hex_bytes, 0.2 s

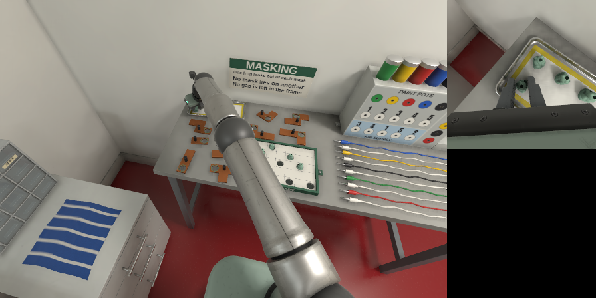R -131 677 776, -26 88 41, 84 0 54, 21. Camera 703, 0 79 61, 100 0 0

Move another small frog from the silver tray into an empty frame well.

86680072A8078017F4DC7
